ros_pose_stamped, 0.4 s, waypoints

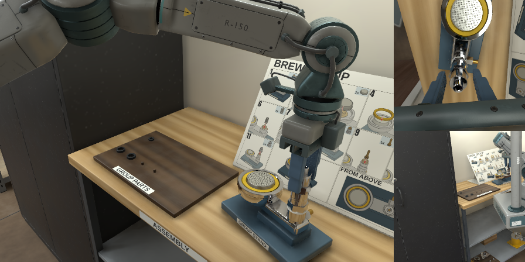R 716 -51 149, -1 -1 -100, 87 49 -1, 43. Camera 412 -429 468, 26 85 -45, 96 -29 0
pose: {position: {x: 0.7160, y: -0.0511, z: 0.1489}, orientation: {x: -0.505, y: -0.863, z: 0.005, w: 0.001}}
gripper: {position: 0.0428}

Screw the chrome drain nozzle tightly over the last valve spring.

pose: {position: {x: 0.7157, y: -0.0519, z: 0.1435}, orientation: {x: -0.047, y: -0.999, z: 0.002, w: 0.001}}
